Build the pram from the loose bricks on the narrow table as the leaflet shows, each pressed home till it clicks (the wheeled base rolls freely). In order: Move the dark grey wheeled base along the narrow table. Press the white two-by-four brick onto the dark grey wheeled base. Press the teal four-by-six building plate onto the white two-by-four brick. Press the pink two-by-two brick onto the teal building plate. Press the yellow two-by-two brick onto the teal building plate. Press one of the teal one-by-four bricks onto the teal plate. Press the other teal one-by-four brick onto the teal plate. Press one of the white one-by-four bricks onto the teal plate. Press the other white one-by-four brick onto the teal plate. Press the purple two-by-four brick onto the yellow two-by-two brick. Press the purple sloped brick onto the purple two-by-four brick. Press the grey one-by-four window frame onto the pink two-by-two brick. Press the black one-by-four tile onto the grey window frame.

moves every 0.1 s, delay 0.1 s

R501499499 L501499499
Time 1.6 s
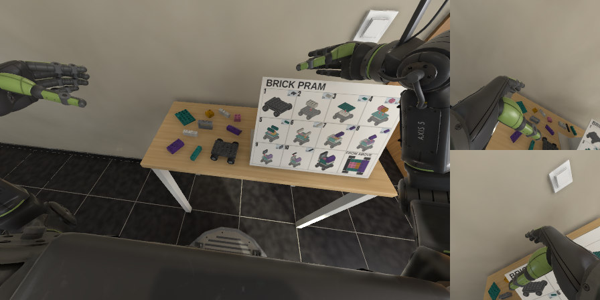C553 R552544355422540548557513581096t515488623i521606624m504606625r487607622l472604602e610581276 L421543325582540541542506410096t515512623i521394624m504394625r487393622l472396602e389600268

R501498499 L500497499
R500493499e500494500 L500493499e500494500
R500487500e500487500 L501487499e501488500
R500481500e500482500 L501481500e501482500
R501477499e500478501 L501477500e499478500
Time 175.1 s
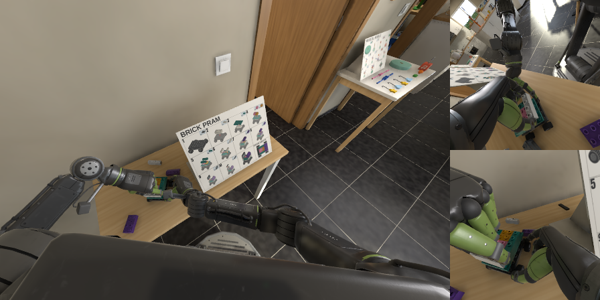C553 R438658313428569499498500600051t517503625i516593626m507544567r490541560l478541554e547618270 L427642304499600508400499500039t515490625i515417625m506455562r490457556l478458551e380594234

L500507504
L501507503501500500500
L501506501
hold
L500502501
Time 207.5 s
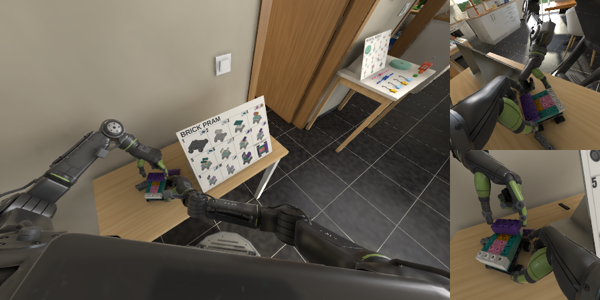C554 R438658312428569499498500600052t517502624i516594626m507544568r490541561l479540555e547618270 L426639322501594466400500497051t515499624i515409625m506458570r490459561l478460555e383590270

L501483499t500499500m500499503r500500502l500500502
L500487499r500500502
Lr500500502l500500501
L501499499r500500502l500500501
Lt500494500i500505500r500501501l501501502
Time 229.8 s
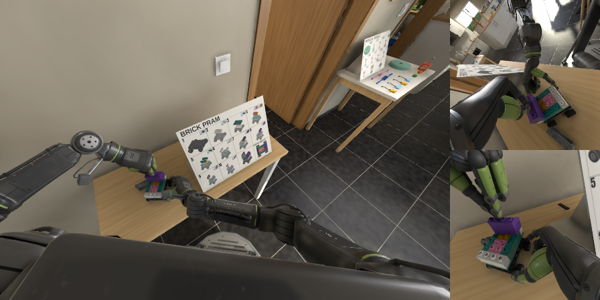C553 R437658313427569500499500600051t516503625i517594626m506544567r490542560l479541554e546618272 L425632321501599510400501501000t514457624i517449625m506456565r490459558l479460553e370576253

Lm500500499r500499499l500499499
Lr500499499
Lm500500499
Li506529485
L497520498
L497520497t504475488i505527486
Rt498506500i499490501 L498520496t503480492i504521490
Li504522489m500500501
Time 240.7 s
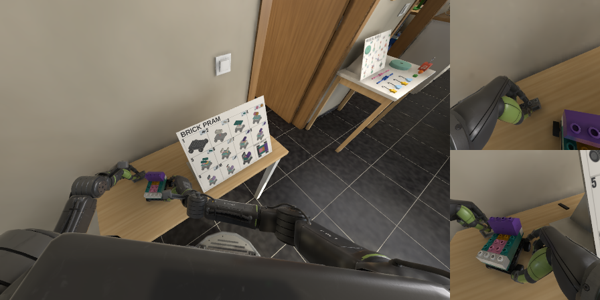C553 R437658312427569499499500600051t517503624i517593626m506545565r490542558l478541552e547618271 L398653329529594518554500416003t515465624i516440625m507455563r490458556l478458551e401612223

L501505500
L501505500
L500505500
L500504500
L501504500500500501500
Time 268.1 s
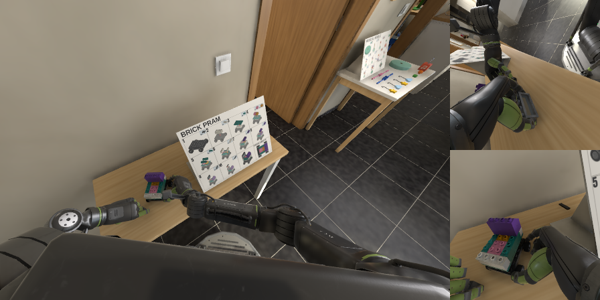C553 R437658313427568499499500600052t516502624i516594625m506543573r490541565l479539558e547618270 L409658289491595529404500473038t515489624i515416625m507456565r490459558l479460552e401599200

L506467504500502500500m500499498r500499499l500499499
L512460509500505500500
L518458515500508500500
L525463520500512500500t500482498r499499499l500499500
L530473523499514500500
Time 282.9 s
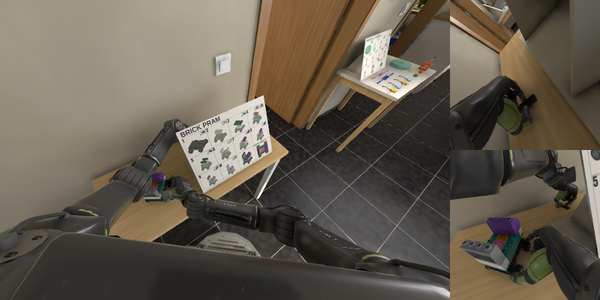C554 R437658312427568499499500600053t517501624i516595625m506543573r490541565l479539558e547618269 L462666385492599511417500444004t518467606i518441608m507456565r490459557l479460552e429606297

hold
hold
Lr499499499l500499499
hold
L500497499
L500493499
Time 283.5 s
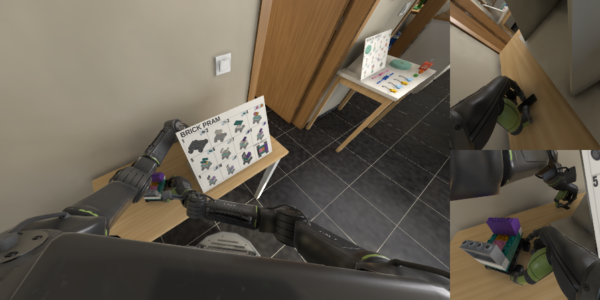C554 R437658312427568499499500600053t517501624i516595625m506543573r490541565l479539558e547618269 L462666385492599511417500444005t518467607i518441608m507455563r490458556l478458551e429606296

L501489499
L501486499
L501482499
L501475499
L501478499
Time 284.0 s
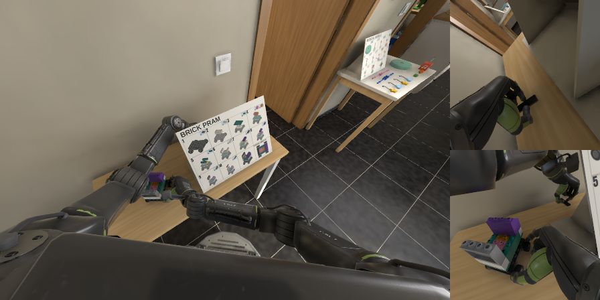C554 R437658312427568499499500600053t517501624i516595625m506543573r490541565l479539558e547618269 L462658385492599511417500444004t518467607i518441608m507455563r490458556l478458551e426605296

L501488499
hold
hold
hold
hold
Le492494503
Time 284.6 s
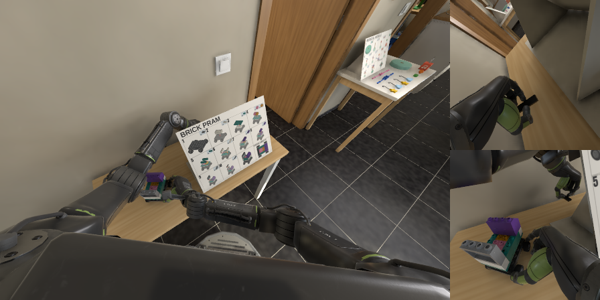C554 R437658312427568499499500600053t517501624i516595625m506543573r490541565l479539558e547618269 L462655385492599511417500444004t518467607i518441608m507455563r490458556l478458551e425605296

L501499498e486490505
Lt499495497r500499500e485488505
L501499498e487488505
L501499499e489489505
Le494493504
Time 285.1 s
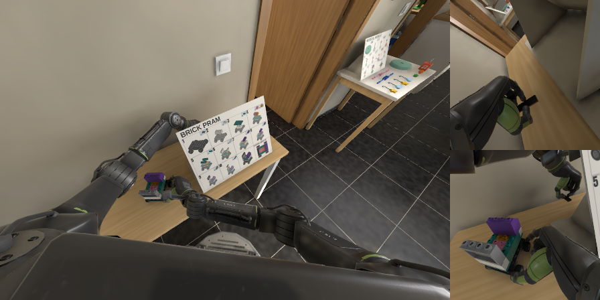C554 R437658312427568499499500600053t517501624i516595625m506543573r490541565l479539558e547618269 L462655385492599511417500444004t518467607i518441608m507455563r490457556l478458551e418599299

L501499499
hold
hold
L496495493501506499500
L491492487501512498500
L485490484502515498500
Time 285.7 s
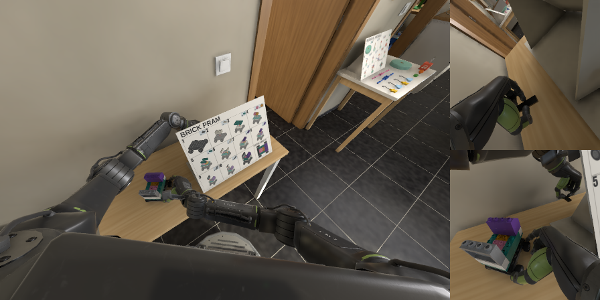C554 R437658312427568499499500600053t517501624i516595625m506543573r490541565l479539558e547618269 L461654383494599513414501449004t517467607i518441608m507455563r490457556l478458551e414598297

L484488484502516497500
L483487483503517496500
L483487482504518497500
L483487480504518498500
L485488478505517498500
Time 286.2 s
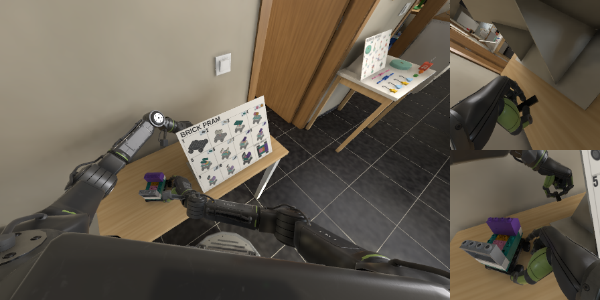C554 R437658312427568499499500600053t517501624i516595625m506543573r490541565l479539558e547618269 L452648375504598519403509478004t517467607i518441608m507455563r490457556l478458551e404597292

L487491475506516499500
L489492473507516500500
L491493471508516501500
L492494469508515502500
L493495468508515502500
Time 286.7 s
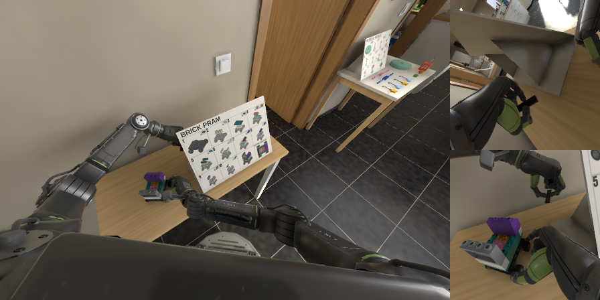C554 R437658312427568499499500600053t517501624i516595625m506543573r490541565l479539558e547618269 L446643361512595530401509510004t517467607i518441608m507455563r490457556l478458551e393596281

L493495468508515502500
L492494470506516502500
L490492473503517503500
L489491477500518503500
L488490481498518503500
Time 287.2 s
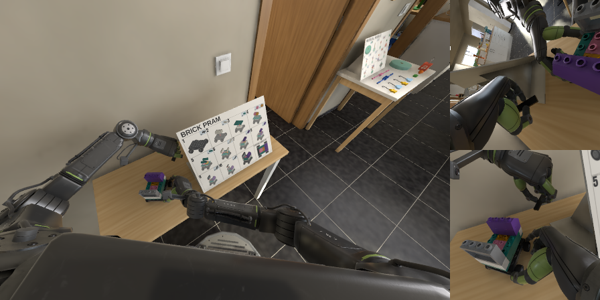C554 R437658312427568499499500600053t517501624i516595625m506543573r490541565l479539558e547618270 L441640346518591536408502540004t517467607i518441608m507455563r490457556l478458551e385592273

L488489484496518504500
L488489485495517505500
L489489485495517505500
L489489485495517505500
L490491484495517506500
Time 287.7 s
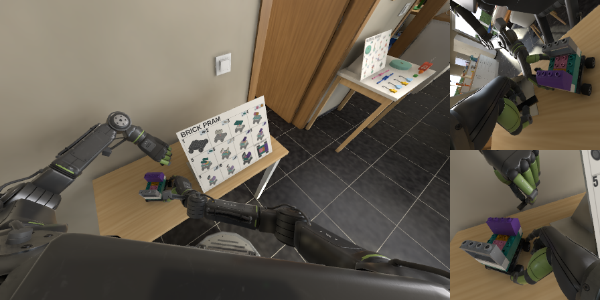C554 R437658312427568499499500600053t517501624i516595625m506543573r490541565l479539558e547618270 L435635337522595523427500568004t517467607i518441608m507455563r490457556l478458551e384587277

L491492483495517506500
L492492481496517505500
L492493478497517505500
L493495475497518505500e493488499
L495496473498518504500e491484499
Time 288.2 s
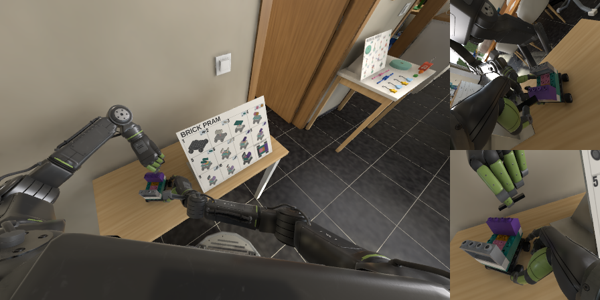C554 R437658312427568499499500600053t517501624i516595625m506543573r490541565l479539558e547618270 L429631326517598510452500588004t517467607i518441608m507455563r490457556l478458551e383583278

L496497471498518503500e489482496
L497499468499518503500e489485493
L497500467499518502500e491491490
L498502466499517501500e492493489
L499505472499514501500
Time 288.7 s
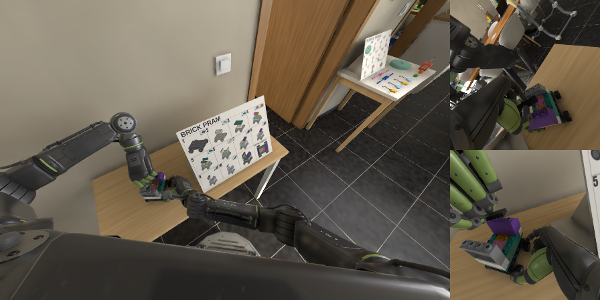C554 R437658312427568499499500600053t517501624i516595625m506543573r490541565l479539558e547618270 L427631310514599503485500599004t517467607i518441608m507455563r490457556l478458551e377576274

L500508479500510501500
L500505489500506500500
hold
L501499499
hold
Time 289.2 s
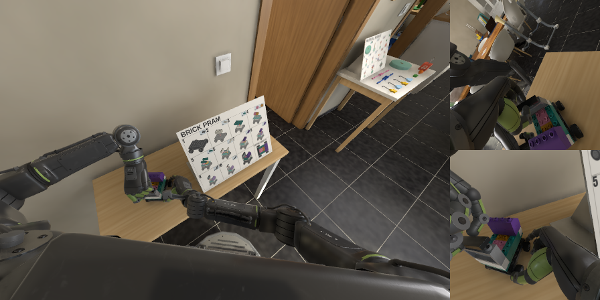C554 R437658312427568499499500600053t517501624i516595625m506543573r490541565l479539558e547618270 L426634303514599500498500600004t517467607i518441608m507455563r490457556l478458551e376576273

hold
L500497501499496507500
L500495502499494512500
L501496502499496509500e504500508
hold
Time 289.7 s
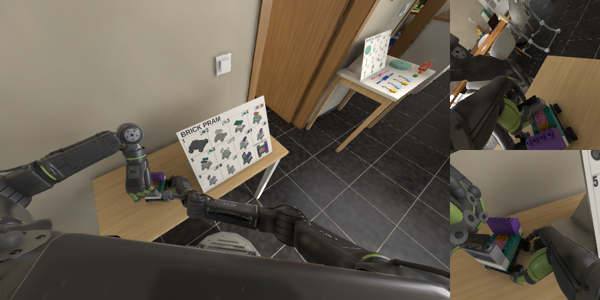C554 R437658312427568499499500600053t517501624i516595625m506543573r490541565l479539558e547618270 L426633303503600499493501600004t517467607i518441608m507455563r490457556l478458551e378577275

hold
hold
L502501498501501502500
L504504498502502503500e501500503
L504506498e501498504
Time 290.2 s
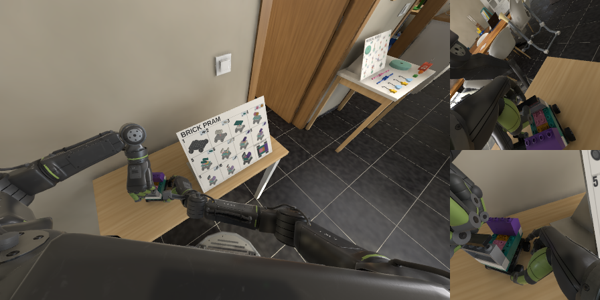C554 R437658312427568499499500600053t517501624i516595625m506543573r490541565l479539558e547618270 L426634303500600500494500600004t517467607i518441608m507455563r490457556l478458551e379577276

L502507499501501501500e500498502
L500504499
hold
Li501506498
hold
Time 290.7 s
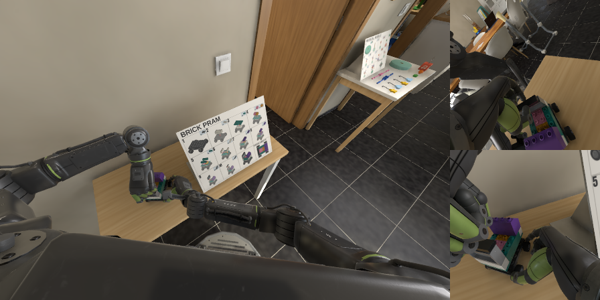C554 R437658312427568499499500600053t517501624i516595625m506543573r490541565l479539558e547618270 L426636303499600501495499600004t517467606i518441608m507455563r490457556l478458551e378576277

Lt499494497i501507498
L498500499t500494496
L496499499i502508497
L496499499
L497499499
L498499498
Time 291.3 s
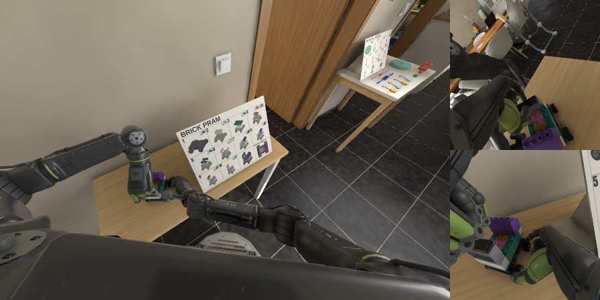C554 R437658312427568499499500600053t517501624i516595625m506543573r490541565l479539558e547618270 L425636303499600501495499600004t516466606i519440609m507455563r490457556l478458551e378575276

L499499497
L501499498
L503499499
L505499499
L506499499
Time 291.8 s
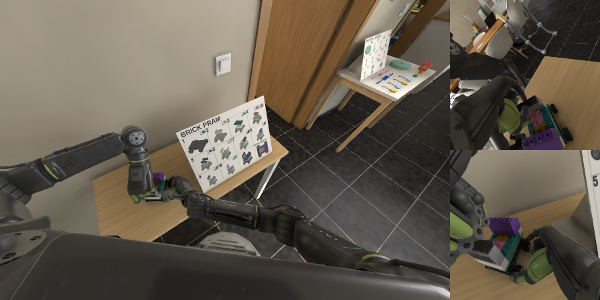C554 R437658312427568499499500600053t518501624i515595625m506543573r490541565l479539558e547618270 L426636303499600501495499600004t517466605i519440609m507455563r490457556l478458551e378576277

L505499500
L502499501
L499500501
L497500500
L497499500t501495498i500509495
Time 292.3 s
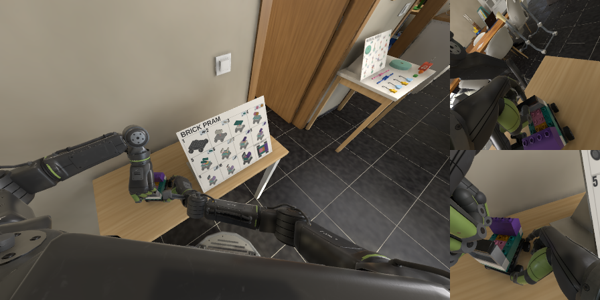C554 R437658312427568499499501600053t518501624i515595625m506543573r490541565l479539558e547618270 L426636303499600501495499600004t517466605i519440609m507455563r490457556l478458551e378576277

L497499500
L498499499
hold
L502499498
L503500498
